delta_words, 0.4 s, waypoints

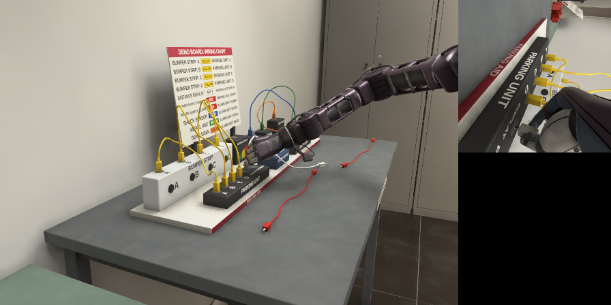R 56 321 1079, -62 58 53, -66 -2 -75, 0, tips 14 31 104, 13 50 105, 5 37 53, -9 36 47, -19 35 43. Base. Camera 396, 0 26 97, 100 1 0

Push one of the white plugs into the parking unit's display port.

R right 1 down 10 away 2 tipaway 0 close 1t504531483i507469482m500500500r500500500l500500500 B500500500
